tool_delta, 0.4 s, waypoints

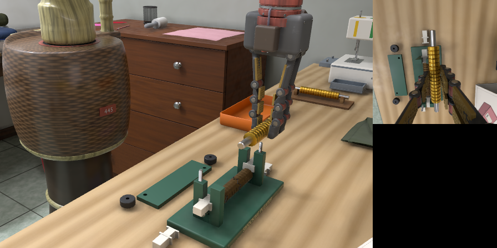R 140 230 576, -1 100 1, 80 1 -59, 23. Camera 383, 0 38 93, 100 -1 0

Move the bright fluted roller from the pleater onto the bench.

R580541528499500500491
